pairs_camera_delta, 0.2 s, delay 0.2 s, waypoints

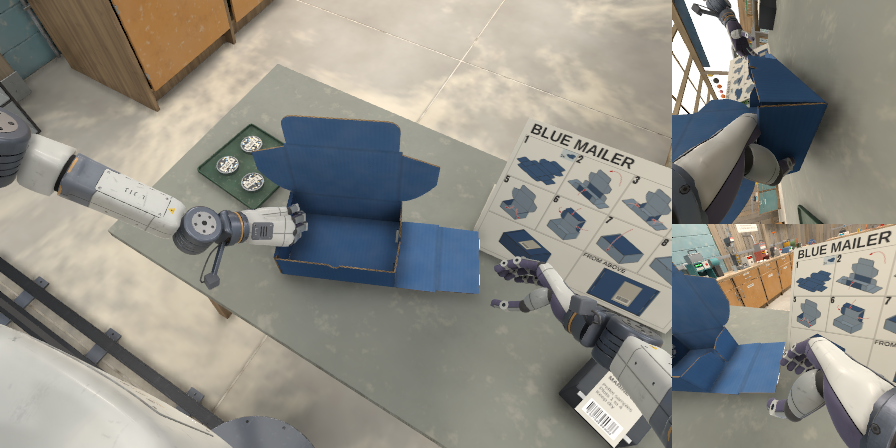R 306 116 815, -70 15 69, 30 -82 49, 54, tips 15 12 124, 21 82 126, 4 81 125, -12 82 122, -27 84 109. L -99 1 936, 24 -22 95, -96 -18 20, 3, tips 17 -38 123, 18 -57 124, 4 -57 124, -12 -56 121, -27 -56 110. Base. Camera 1656, -1 -52 -86

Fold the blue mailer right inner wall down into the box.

R: position x=-3 y=-1 z=-1 rotation rx=-0.2 ry=+0.4 rz=+0.0 grip=-1 thumb thumb_x=+0 thumb_y=+0 thumb_z=+0 index index_x=+0 index_y=+0 index_z=+0 ring ring_x=+0 ring_y=+0 ring_z=+0 little little_x=+0 little_y=+0 little_z=+0 | L: position x=-3 y=-1 z=+0 rotation rx=-0.1 ry=+0.3 rz=-0.2 grip=-3 thumb thumb_x=+1 thumb_y=-24 thumb_z=-11 index index_x=+1 index_y=+16 index_z=-7 middle middle_x=+0 middle_y=+6 middle_z=-3 ring ring_x=+0 ring_y=+1 ring_z=-1 little little_x=+0 little_y=+0 little_z=+0 | base forward=+12 left=+85 turn_left=-9.6
